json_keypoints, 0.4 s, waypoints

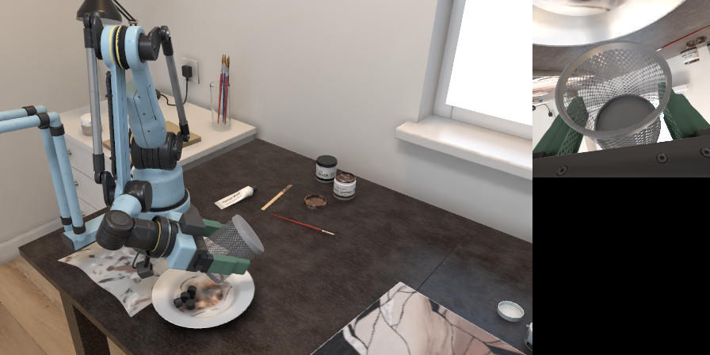R 247 -29 107, 38 81 -44, -88 47 10, 82. Camera 751 -505 641, -58 65 -49, 75 67 0
{"arm": {"points": [201.1, -126.2, 159.2, 292.0, -52.5, 101.7, 202.5, -4.8, 111.7]}}

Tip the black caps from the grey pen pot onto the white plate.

{"arm": {"points": [217.0, -107.8, 171.1, 304.1, -29.4, 118.4, 219.7, 6.5, 112.5]}}
